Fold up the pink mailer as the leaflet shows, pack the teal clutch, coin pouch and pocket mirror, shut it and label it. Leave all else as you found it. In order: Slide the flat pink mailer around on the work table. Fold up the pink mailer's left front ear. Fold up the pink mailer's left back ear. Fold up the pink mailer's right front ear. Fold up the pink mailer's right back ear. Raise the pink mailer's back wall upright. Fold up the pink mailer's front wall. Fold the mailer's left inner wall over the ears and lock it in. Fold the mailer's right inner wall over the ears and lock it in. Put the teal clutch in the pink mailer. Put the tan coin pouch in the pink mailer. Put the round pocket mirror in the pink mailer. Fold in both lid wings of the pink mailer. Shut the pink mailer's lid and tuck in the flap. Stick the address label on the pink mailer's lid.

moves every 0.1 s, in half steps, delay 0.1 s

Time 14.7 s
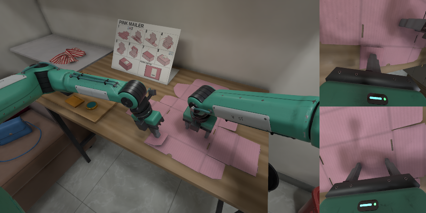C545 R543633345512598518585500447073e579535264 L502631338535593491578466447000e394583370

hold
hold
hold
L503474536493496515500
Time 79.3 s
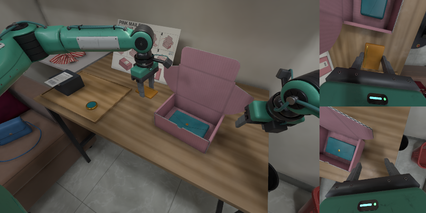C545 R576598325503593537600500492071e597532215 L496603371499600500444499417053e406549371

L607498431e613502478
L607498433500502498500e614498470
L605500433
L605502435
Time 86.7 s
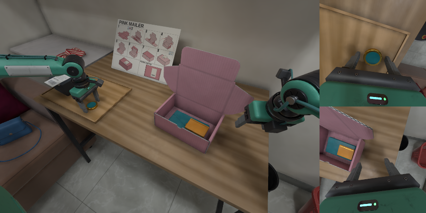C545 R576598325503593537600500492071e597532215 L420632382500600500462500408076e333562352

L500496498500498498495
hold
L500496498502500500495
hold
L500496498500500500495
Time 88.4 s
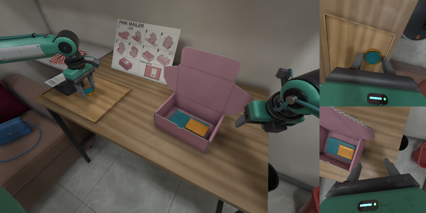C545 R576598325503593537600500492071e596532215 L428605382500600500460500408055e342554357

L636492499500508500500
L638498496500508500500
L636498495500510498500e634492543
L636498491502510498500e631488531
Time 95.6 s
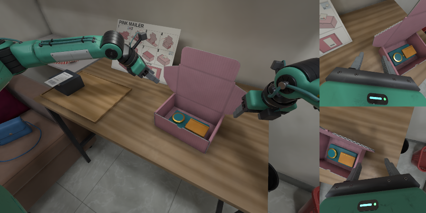C545 R578598336502593537600500494071e595531225 L499595390562574524536500407055e374563370

R497506540 L545506514502502498500
R495500541502500500491 L541500509502502500491
R491496531502500500500 L532494499502500500491
R488496519502502500494 L523496492500498500491
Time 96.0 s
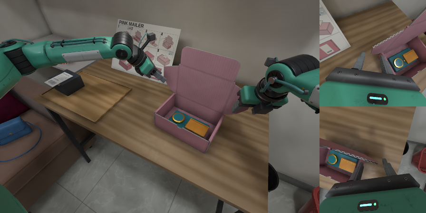C545 R578599345503592538600499492059e593531233 L509596392563574524535501406040e382563372

R491496507500504500500 L509498489500496498500
R494498495500508500492 L497498488500490498495
R493498483502514500500 L489498485500484498500
R488498477502518498491 L486498477502480500494
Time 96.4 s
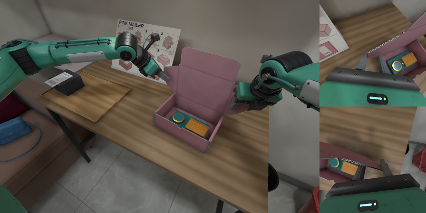C545 R576599346505592538599500489045e593531234 L510596391563573527538501408032e383564372

R482498475502522498500e494482499 L485498469502476500500
R472498478502524500491e492480503 L491500463500472498493
R466498481502526502500 L496500458500472498500
R463500487502526500491 L504502453500472498494e540500503
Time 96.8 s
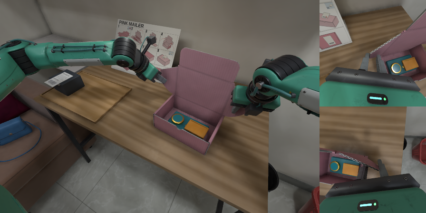C545 R573599341512592538596499473029e592527232 L507596386557572539555501417021e383563372

R463502491500528500500 L508504457500470498500e550498502
R461504495500528500493 L513502459500470498495e560500501
R460502501502526500500 L519502462500468498500e568502500
R460502507502526500495 L521502464500468498497e574502498
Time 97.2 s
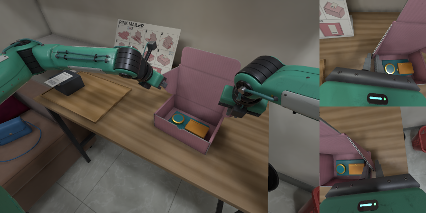C545 R565599339520591536588500452014e589522237 L509596377547571552574501433012e396563372

R465498513502526500500 L526500470500470498500
R469500515502524500496 L524500474500474498497
R481500510500514500500 L515498485500484500500
R492500501500506500497 L503500494502494500497
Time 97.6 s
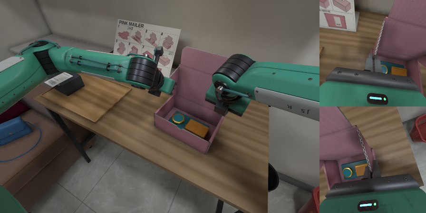C545 R558599342526591533578500437003e585520245 L514596371536571561586499450003e409563371

R496504494508502495500 L496504494507498493500
R493510491517500489500 L491510491515500489500
R493518487525500484500 L489518487525500482500
R493524485530502479500 L487524483530498477500
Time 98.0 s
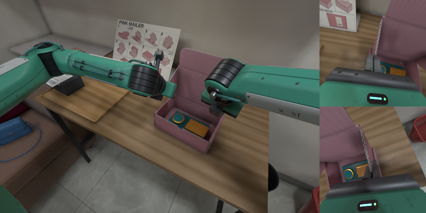C545 R557600341531587538577500437003e585520244 L514598370538565565587499450002e408565371

R491528485534502475500 L487530483534498475500e498534496
R493532485536502475500 L489534485536498475500
R495532486536502475500 L489534487534498475500
R495530488532502477500 L491534489530498477500
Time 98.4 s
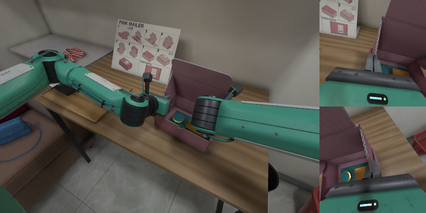C545 R555607338546565561578504438003e587527246 L511604366548534580586497449002e407575370

R496518494519502486500 L493522493519498486500
hold
R500500498
hold
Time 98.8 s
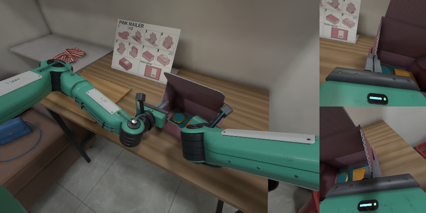C545 R554610337551553568578505438003e587531249 L511608365551520584586496449002e408579370

R500500498500502502520
hold
R500500498
hold
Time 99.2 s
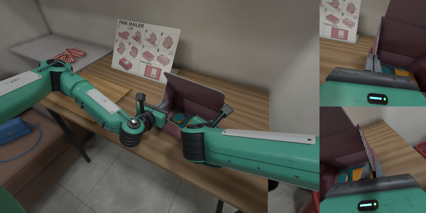C545 R554610337551553568578505438023e587532249 L511608365551520584586496449002e408579370

R496494494
R479474468
R465452437500502502505e500466474 L496502500498500500500
R469436422503512512500 L496502500498502502500
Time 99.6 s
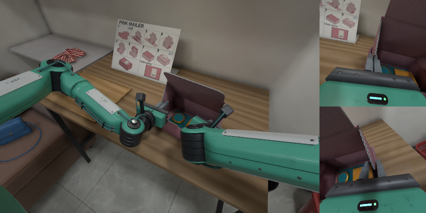C545 R553608334551553568578505437023e587530248 L511608365551520584586496449002e408579370

R486430427508524525500 L494502502500506504500e490488503
R507434443513534537500 L494502502500508504500
R523438460516540543504 L494502502500506504500
R530438479516544545500
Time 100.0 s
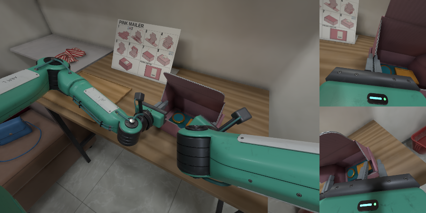C545 R551593318552559562561525425032e591524231 L510608365554519582584498445002e405577370

R532436499516544547503
R534430521516544547500e503490466
R533426537516544545503
R532424547516542545500
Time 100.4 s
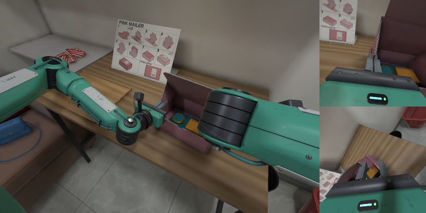C545 R558579320548570553521549415038e593522223 L510608365554519582583499445002e404577370

R528424552516542545506
R507434558516542545500
R473448564516542543506
R432470572513536535500e467476585
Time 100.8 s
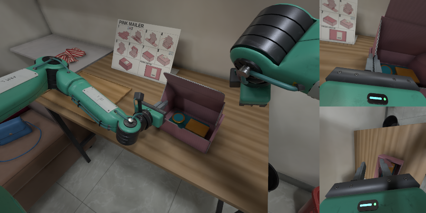C545 R562564332538580547475558422050e590520229 L510608365554519582583499445002e404577370

R398490577510526525500e454474602
R384502580505514514500e443480613
R384506578502506506500e435484614
R384504578e427486609
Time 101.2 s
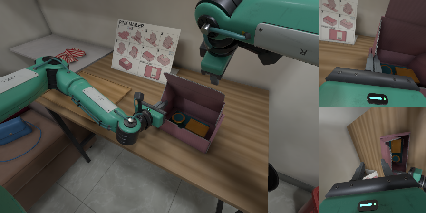C545 R541563349532583545453555431050e578515252 L510608365555519582583499445002e405577370

R392502571e424492599
R431502544e451500560
R477500514e484502521
hold
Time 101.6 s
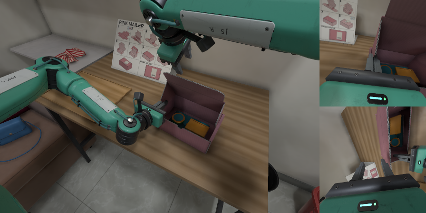C545 R523563361532583545453556432050e567513266 L509608365555519581583499444002e404577370

hold
hold
hold
R491508489500496500500
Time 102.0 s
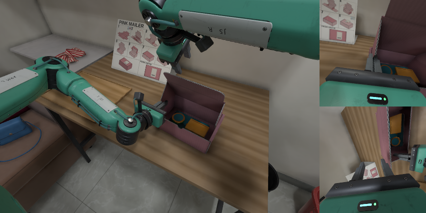C545 R523563361532583546453556432050e567513266 L510608365555519582583499444002e404577370

R484516481500494500507
R482516479494496504500
R484516479487500509514
R486522481479500514500 L498500500
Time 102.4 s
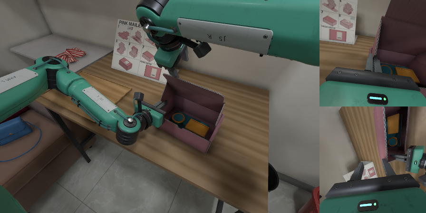C545 R521566358529584546454554430056e568514265 L510608365555519582583499444002e404577370

R487532483473500518509 L498498500496500502500
R491542485468500521500 L500498502
R493550489466498523505
R498558494468498521500
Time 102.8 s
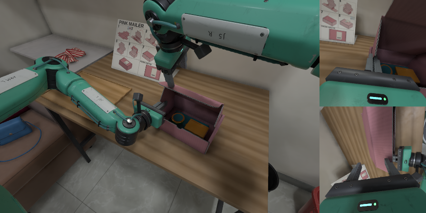C545 R519574355517595527448532421075e569522270 L509608365555519581583499444002e404577370

R500560498470500521503
R502558502471500518500
R507554507473500516500
R509548513483500511500
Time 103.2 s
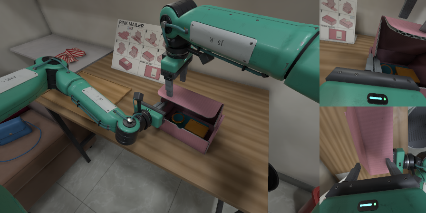C545 R519586356503600505445506417078e568532276 L509608365555520581583499444002e404577370

R513540517494500504494
R513534517
R514528519502500498491
R514522519
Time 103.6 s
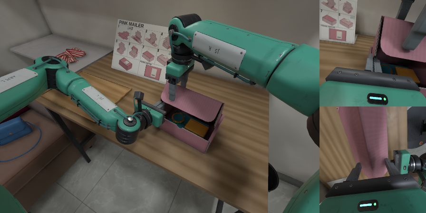C545 R521593359499600499445499417073e567536278 L509608366555521581583499444002e404576370

R513516517502500500493
hold
R502504500
hold
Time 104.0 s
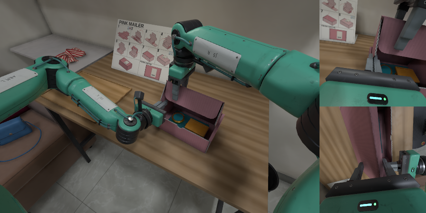C545 R523597362499600499445499416058e566538279 L509608366554521581583499445002e404576370

R500500498
hold
hold
L498498496500500498520
hold
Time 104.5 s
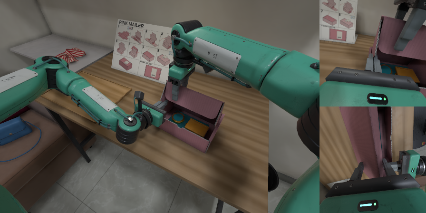C545 R523597362499600499445499416058e566538279 L509608366554521581583499445014e404577370

hold
hold
L489496485
L469488460e494500501
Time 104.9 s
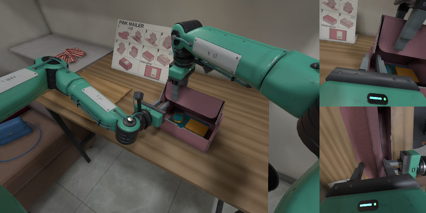C545 R523597362499600499445499417058e566538279 L509608365554521581583499445022e404577370

L453482444e492500501
L449482442e492502501
L460488455
L482494479
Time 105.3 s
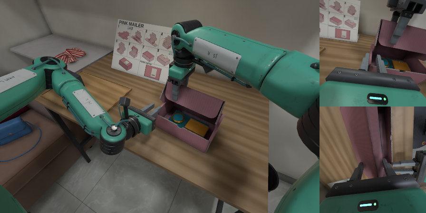C545 R523597362499600500445499417058e566538279 L499605353555521581583498444022e402577370

L496496494
L500498498
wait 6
L502498498
hold
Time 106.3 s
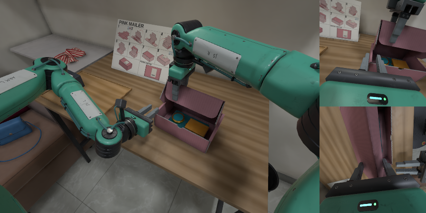C545 R523597362499600499445499417058e566538279 L498605353555521581583499445022e402578370

hold
hold
R493508491502500500503 L481492516489500509500
R487516485502502500511e502500498 L462482529475500518503e433460510
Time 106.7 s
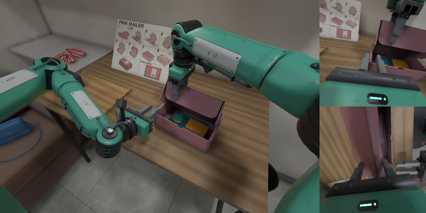C545 R523597362499600500445499417060e566538279 L498605353554522581583499444022e403578370

R485526483 L453476534472500520500e420450509
R487530485 L455476534472500520500e422448505
R491530487498500500500 L455478536472500520500
R493524489498500500504 L455478534472500520503
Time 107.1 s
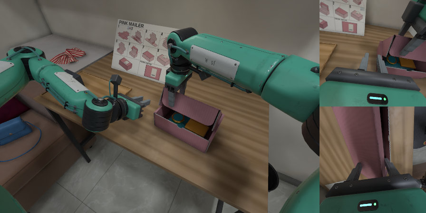C545 R521601359500600501444501417070e567538278 L489600361549546574583500445025e387568372

R495522490 L455478532472500520500
R497522492498500502504 L455476532470500521500
R498522494 L455476532470500521500
R498522494498500502504 L456478530473502518500e450464484
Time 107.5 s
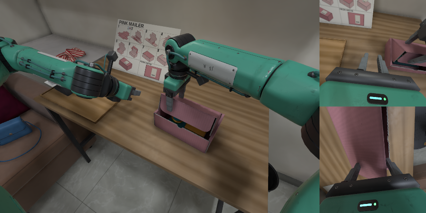C545 R520605358501600501444501417080e568539278 L478595368541568561583500445028e372560370

R497522492 L473486516483500511500e473476492
R495518490 L492492505494500504503
R495508488 L502498498
R493506485496500502507
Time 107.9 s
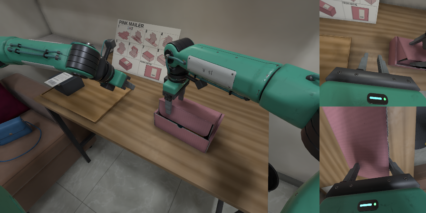C545 R519608357501600502444502417085e569541278 L474593371536576553583500444031e365555368

R491512483
R488522481498500502505
R488528481
R493526487
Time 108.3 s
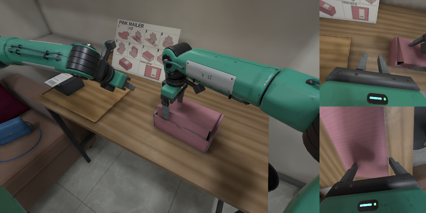C545 R517610354501600501444501417098e569541277 L474593371536576554583500444031e365555368

R495522490
R498518494 L500498498
hold
hold
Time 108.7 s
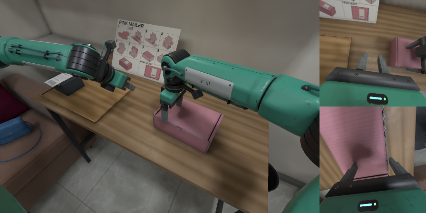C545 R517614353500600501445501417097e570544277 L474593371536576554583500444031e365555368

R499504494
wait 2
R505456494498500502496 L451496508509516511503
R517412491499500506491 L399496521518532525506
R547410484503502514491 L371496523520540528500
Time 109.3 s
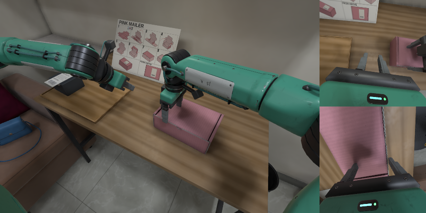C545 R518608353500600501445501417088e571540275 L467593373536576554578507438037e353555363

R582446477506500522491 L373498523520542528500
R608474475508500527491 L380500524521540530500
R614486474510500529491 L380500526523540530503
R610488475510500529491 L378500526523540530500
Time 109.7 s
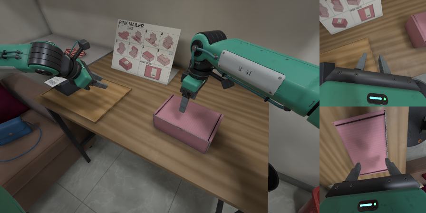C545 R536598349483598506445496417070e585544258 L440593378536576554552532421040e324557343

R608486475510502527491 L374500525523540530500
R608486473510502527491e535530435 L374500525523540530500
R602486475510500525491e526524446 L376500527521540530500e432520381
R565490484507500515491 L378500526521538530500e445518390
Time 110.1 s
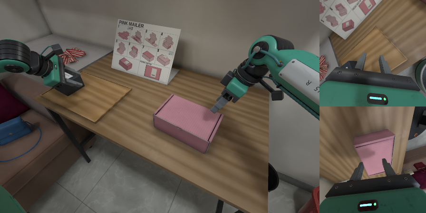C545 R557595345466593512445491417058e592549246 L416594383536575555522551417040e308559323

R522496494502500506491 L376500527520538528500e457516393
R500500498500500500491 L374502525518534527500e466512401
R496500498500500498491 L374500527518530525500e477508416
R500500498500500498491 L376502527516528525500e484506429
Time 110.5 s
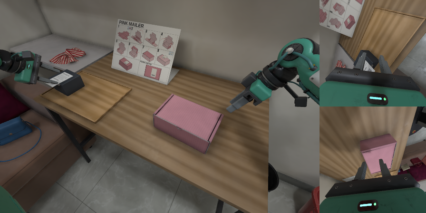C545 R565594343459590515446489417034e594551241 L386594389537575556484564425040e297563294

R500498498500500500491 L384508528516528523504e489508443
R500498498500500500491 L423538537511522517500e496504480
R500500498500500500491 L462566543507514511500
R502500500500500500491 L489550531
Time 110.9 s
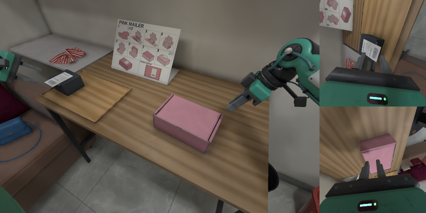C545 R565594343459590515446490417022e594551241 L366598395536574556464567435044e296565287

R502502498500500500493 L497518508502502504500
R499498494500500500495 L502498496
R499496494500500500496
R500498498500500500497
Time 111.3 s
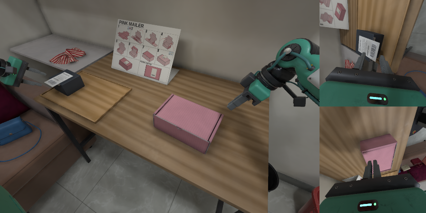C545 R565595343459590515446489416005e594551241 L364605400536574556460567437044e296564289

hold
hold
hold
R502498496 L502496496
hold
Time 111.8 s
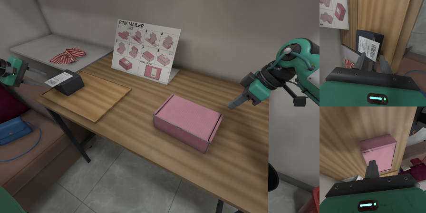C545 R565595343459590515446489417000e594551242 L364605399536575556460567437044e296564289

L502496498
hold
hold
hold
L511516513
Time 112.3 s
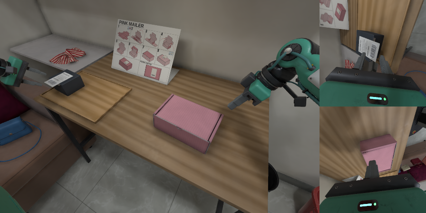C545 R565595343459590515446489417000e594551242 L364605399536575556460567437044e296564289

L520534528500498500500
L523538532
L518530527
L511510513
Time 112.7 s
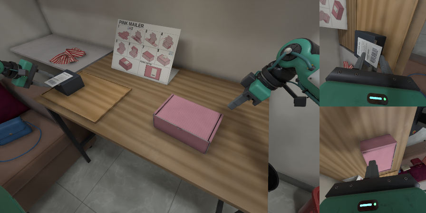C545 R565595343459590515446489417000e594551242 L368612405535575556461566437044e297562296

L502490500502500500492
L498480494
L500480496500500500482
L502484498
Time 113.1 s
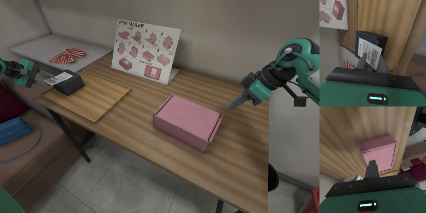C545 R565594343459590515446489417000e594551241 L368610406535574557461567437026e298562298

L502486500
hold
hold
L500496498502500500487
